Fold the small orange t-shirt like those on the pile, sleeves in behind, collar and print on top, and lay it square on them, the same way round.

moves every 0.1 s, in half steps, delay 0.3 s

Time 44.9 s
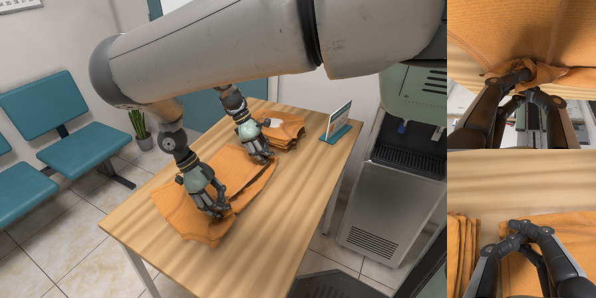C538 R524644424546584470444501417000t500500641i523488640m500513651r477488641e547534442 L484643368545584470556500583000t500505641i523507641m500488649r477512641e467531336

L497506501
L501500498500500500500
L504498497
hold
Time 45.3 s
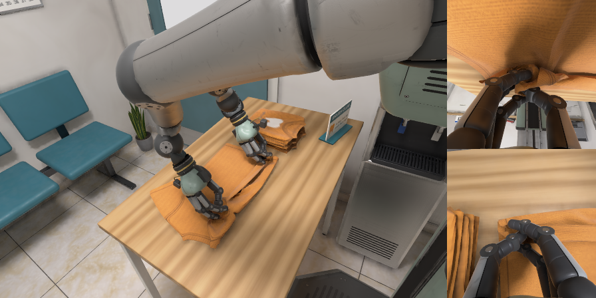C538 R523646425548582468444500417000t500500641i523488640m500513651r477488641e544537435 L482646369547582468556500583000t500505641i523507641m500488649r477512641e472535342

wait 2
R505496498
L504498497
hold
L504498497
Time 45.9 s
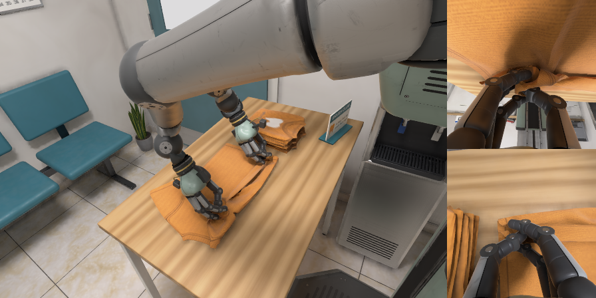C538 R523646425548582468444500417000t500500641i523488640m500513651r477488641e543537435 L482646369547582468556500583000t500505641i523507641m500488649r477512641e472535343

hold
hold
R506494496 L506494496
R507492495 L509488495
R509490495 L510484494
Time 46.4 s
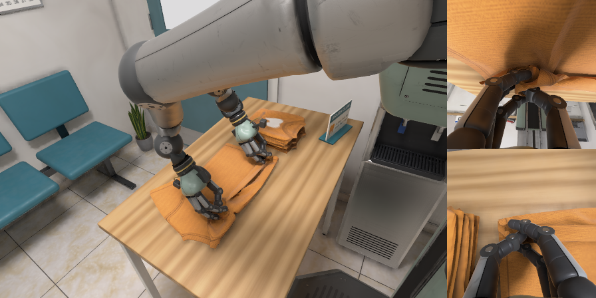C538 R523646425548582468444500417000t500500641i523488640m500513651r477488641e544537435 L482646369547582468556500583000t500505641i523507641m500488649r477512641e472535342

R511490496 L511482492502500501500
R512488495 L513480491
R512488493 L516478490502500501500
R512490493 L519478489501500503500
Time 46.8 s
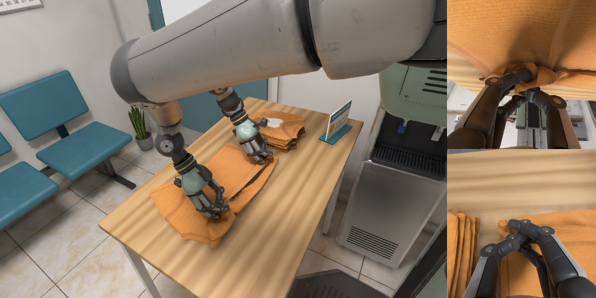C538 R523644425548582468444500417000t500500641i523488640m500513651r477488641e545536437 L483644368547582468556500583000t500505641i523507641m500488649r477512641e470534341

R512490493 L519478489503500504500
R514488494 L520480487
R513488491 L522480486504498502500
R513490491 L522482486503498504500
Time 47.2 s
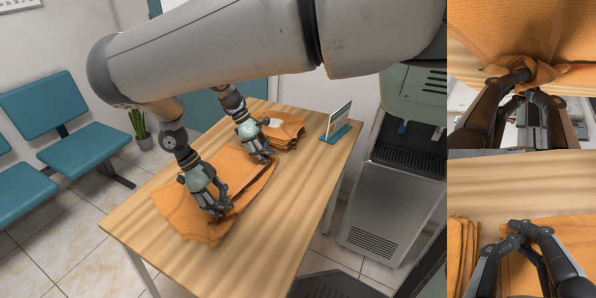C538 R525643423548582468444500417000t500500641i523488640m500513651r477488641e547534441 L487640366546583469556500583000t500505641i523507641m500488649r477512641e466530335

R515492492 L520484485503500504500
R514494494 L520486487
R514494494 L519486489501500503500
R512496495 L518490491501500503500
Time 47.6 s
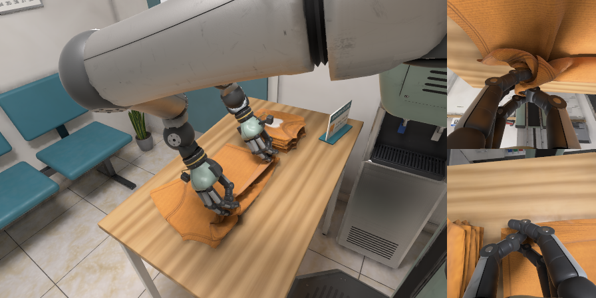C538 R528641422548582468444500417000t500500641i523488640m500513651r477488641e549533445 L491636364544585471555500583000t500505641i523507641m500488649r477512641e462527328

R509496495 L516492490502500501500
hold
hold
hold
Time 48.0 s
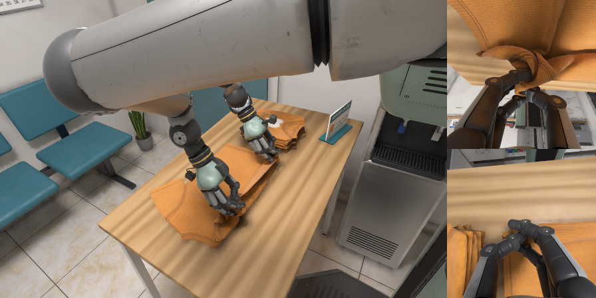C538 R530640421548582468444500417000t500500641i523488640m500513651r477488641e551532448 L495634362542586472556500583000t500505641i523507641m500488649r477512641e460526324

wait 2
Rr500506500
hold
Rr500507500
Rr500510504
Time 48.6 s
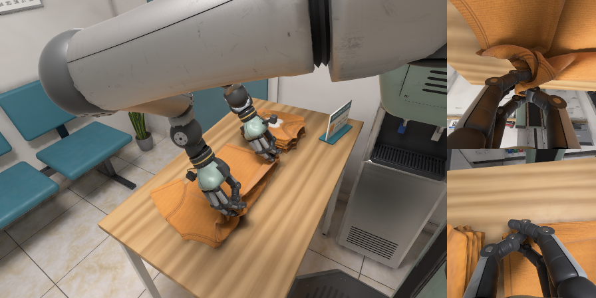C538 R530640421548582468444500417000t500500641i523488640m500513651r477488641e552532448 L495634361542586472556499583000t500505641i523507641m500488649r477512641e460526323

Rr500511504
Rr500512504
Rr500511503
Rr500511503
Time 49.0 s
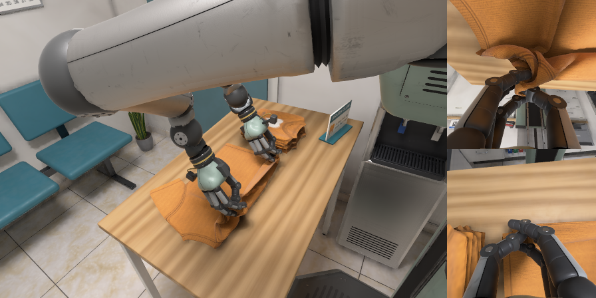C538 R530640421548582468444500417000t500500641i523488640m500513651r477496641e552532448 L495634361542586472556499583000t500505641i523507641m500488649r477512641e460526323

Rr500511502
Rr500511502
Rr500511502
Rr500512501
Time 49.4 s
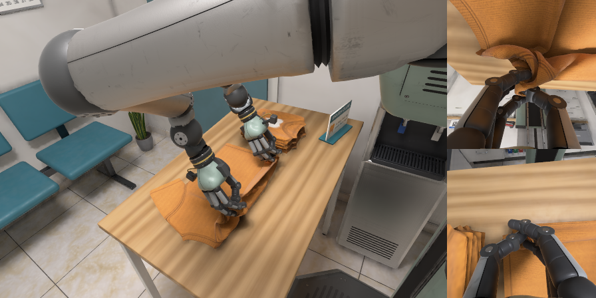C538 R530640421548582468444500417000t500500641i523488640m500513651r477509646e552532448 L495634361542586472556499583000t500505641i523507641m500488649r477512641e460526323

Rr500511501
Rr500511500
Rr500511500
Rr500511500
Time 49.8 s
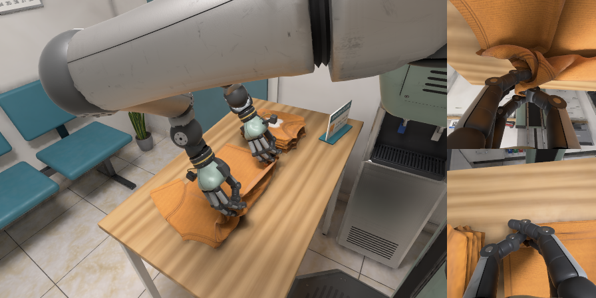C538 R530640421548582468444500417000t500500641i523488640m500513651r477522648e552532448 L495634361542586472556499583000t500505641i523507641m500488649r477512641e460526323

Rr500511499
Rr500511499
Rr500511498
Rr500508499
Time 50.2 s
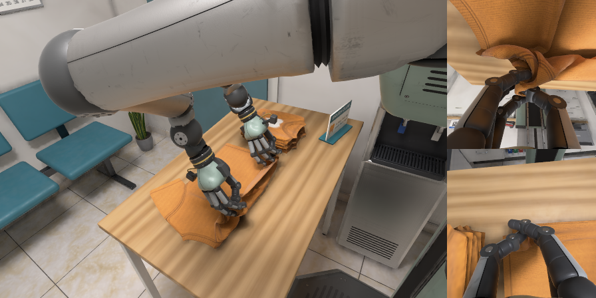C538 R530640421548582468444500417000t500500641i523488640m500513651r477535648e552532448 L495634361542586472556499583000t500505641i523507641m500488649r477512641e460526323

Li500491503
Li500493500
Li500492501
Li500491502
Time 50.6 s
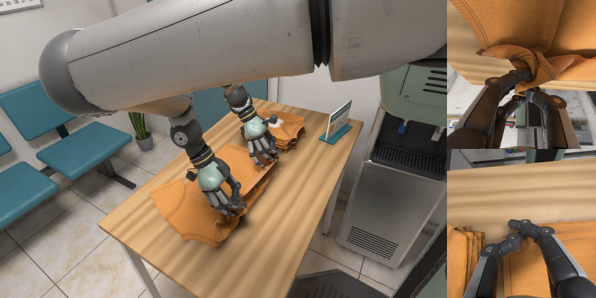C538 R530640421548582468444500417000t500500641i523488640m500513651r477547647e552532448 L495634361542586472556499583000t500505641i523507641m500488649r477512641e460526323

Li500490503
Li500490503
Li500490502
Li500490502
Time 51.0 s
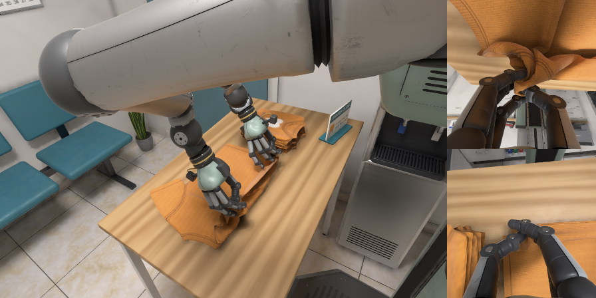C538 R530640421548582468444500417000t500500641i523488640m500513651r477549647e552532448 L495634361542586472556499583000t500504641i523498643m500488649r477512641e460526323

Li500490502
Li500490501
Li500490501
Li500490501
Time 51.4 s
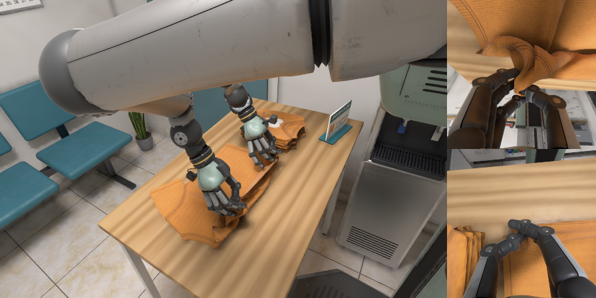C538 R530640421548582468444500417000t500500641i523488640m500513651r477549647e552532448 L495634361542586472556499583000t500504641i523486646m500488649r477512641e460526323

Li500490500
Li500490500
Li500490500
Li500490499
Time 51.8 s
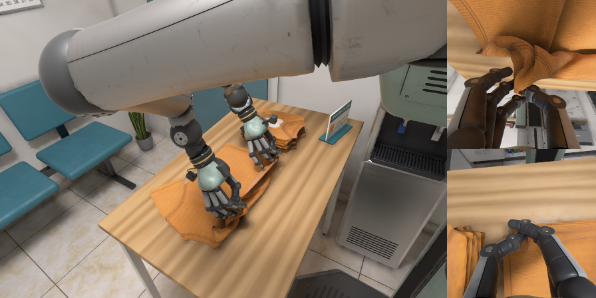C538 R530640421548582468444500417000t500500641i523488640m500513651r477549647e552532448 L495634361542586472556499583000t500504641i523475647m500488649r477512641e460526323

hold
hold
hold
hold
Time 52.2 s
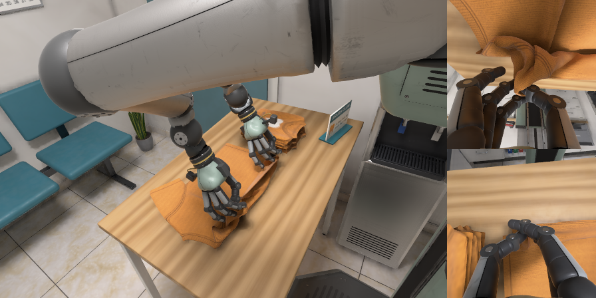C538 R530640421548582468444500417000t500500641i523488640m500513651r477549647e552532448 L495634361542586472556499583000t500504641i523463647m500488649r477512641e460526323

R505498498498500499500 L506494496
R509496495e496494498 L509490495
R510494494498500499500e494490499 L510488494498500499500
R509492495498500499500e494490499 L511486492
R512492495497500496500e493492496 L513484491496500498500
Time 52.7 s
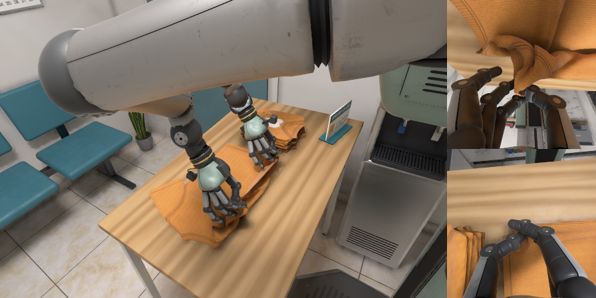C538 R530640420548582468444500417000t500500641i523488640m500513651r477549647e552532448 L495633361543586472556499583000t500504641i523459646m500488649r477512641e460526323

R514494494e496494498 L513482491
R513494491497500496500 L515484492497500496500
R512494493497500496500 L515484492497500496500
R515494492 L516486490
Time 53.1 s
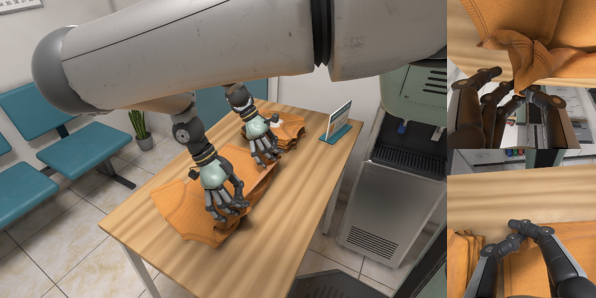C538 R532639419549580467444500417000t500500641i523488640m500513651r477549647e551530449 L498631359543585471556500583000t500504641i523459646m500488649r477512641e459525322

R515494492499500497500 L514488489499500497500
R515496492499500497500 L514490489497500496500
R513496491499500497500 L513490491
R512496493498500499500 L512492493
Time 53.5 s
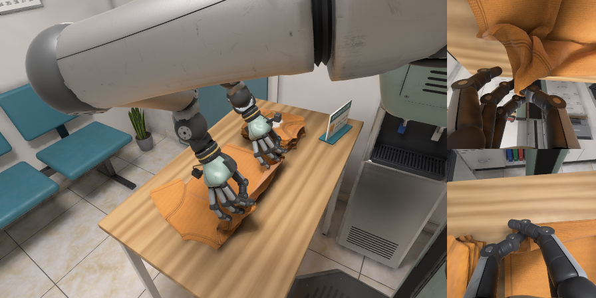C538 R535638418551579465444499417000t500500641i523488640m500513651r477549647e552529450 L501627358545584469556500583000t500504641i523459646m500488649r477512641e458524321

R512496495498500499500 L512492495499500497500
R510498494498500499500 L510494494
R507498495 L507496495
R506498496499500497500 L506498496
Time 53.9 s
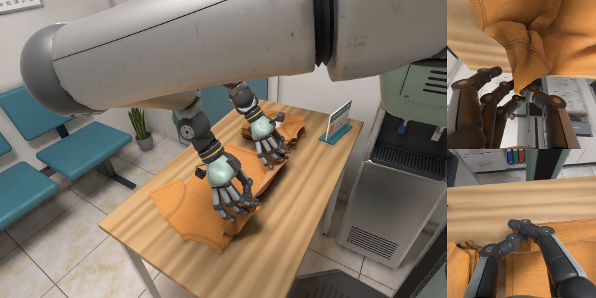C538 R537637416552577465444500417000t500500641i523488640m500513651r477549647e553530451 L503626356546583468556501583000t500504641i523459646m500488649r477512641e458524319

hold
hold
hold
hold
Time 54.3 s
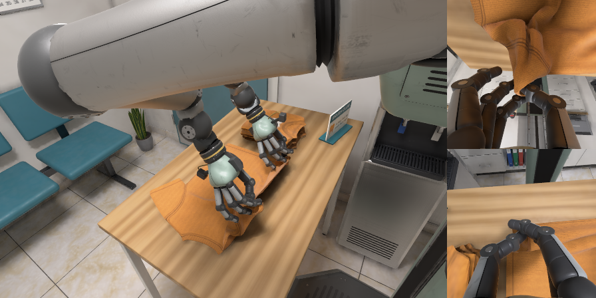C538 R538637415553576464444500417000t500500641i523488640m500513651r477549647e553530451 L505625355547582468556500583000t500504641i523459646m500488649r477512641e458524319

hold
R500500500 L501498498
hold
hold
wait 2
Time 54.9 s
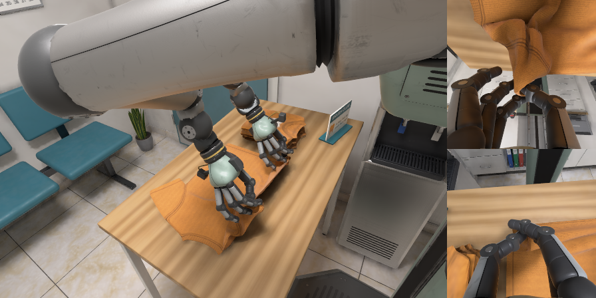C538 R538637415554576464444500417000t500500641i523488640m500513651r477549647e553530450 L505625355547582468556500583000t500504641i523459646m500488649r477512641e458524319

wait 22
L503498499500498500500
R505498498 L503498499500490500500
L504498497500482500500
R506500496 L503498495500480500500
R506500496 L503498495500478500500
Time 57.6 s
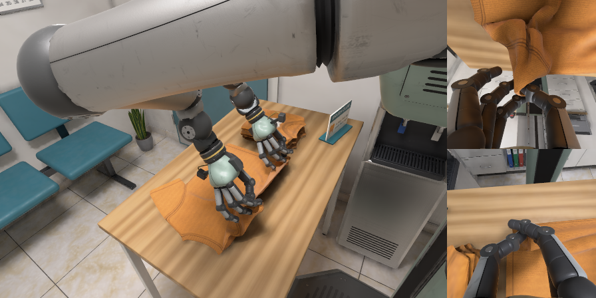C538 R538637415554576464444500417000t500500641i523488640m500513651r477549647e553530450 L505625355548582469555500584000t500504641i523459646m500488649r477512641e458524319

R506500496 L502498496500476500500
R506500496501500503500 L504498497500476500500
R506500496 L504498495500476500500
R506500496 L504496495500474500500
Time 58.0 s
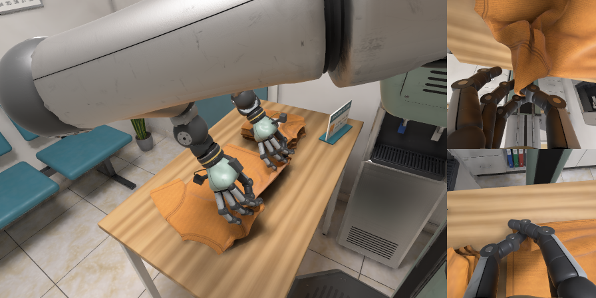C538 R539637415554576464444500417000t500500641i523488640m500513651r477549647e553530451 L505625355552582477540500592000t500504641i523459646m500488649r477512641e457525312

R506500496 L504496497500472500500
R506500496 L501498498500472500500
R505500498 L502498496500472500500
R508500497 L504498497500472500500
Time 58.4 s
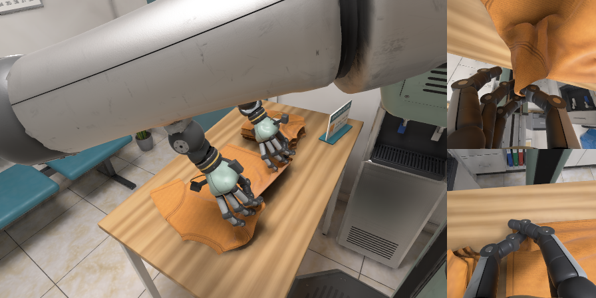C538 R540637414553577464444499417000t500500641i523488640m500513651r477549647e554530452 L506624354556582487522500598000t500504641i523459646m500488649r477512641e456526302

R508500497 L504498497500470500500
R506500496 L504496497500470500500e503498457
R506500496 L503496499500468500500
R506502496 L503498499499468502500
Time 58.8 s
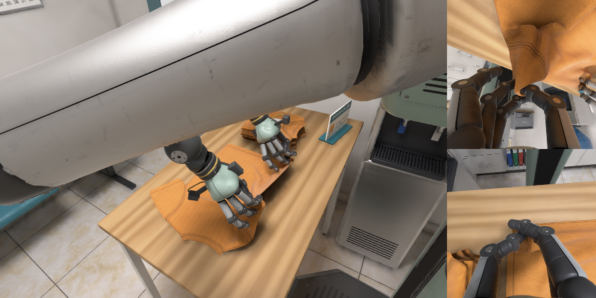C538 R541638413553577464444499417000t500500641i523488640m500513651r477549647e555531452 L506625354557582499501500600000t500504641i523459646m500488649r477512641e456528292

R506502496 L503498499499468502500
R509502495 L504496500501468503500
R509502495 L504496500499468502500
R509502495 L504498500499468502500
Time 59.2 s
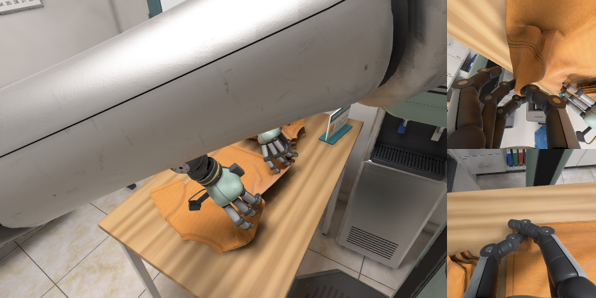C538 R541638413553577464444499417000t500500641i523488640m500513651r477549647e555531452 L506624354555582512477501597000t500504641i523459646m500488649r477512641e457528282

R506502496 L504498502499466502500
R506502496 L504498502499466502500
R506502496 L503498499501468503500
L502496501501466503500
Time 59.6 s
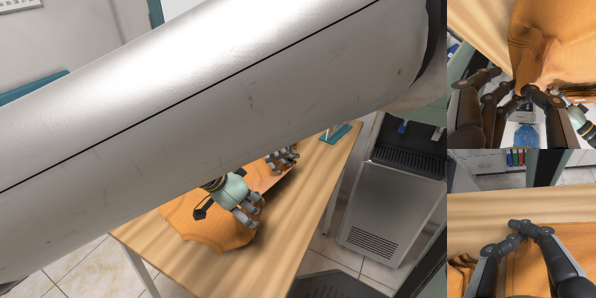C538 R543639412553577464444499417000t500500641i523488640m500513651r477549647e556532453 L507624355549583525454501589000t500504641i523459646m500488649r477512641e460528273

L504496502499466502500
L504496502499466502500
R503498499 L502498501499466502500
R503498499499500497500 L502498501497468501500
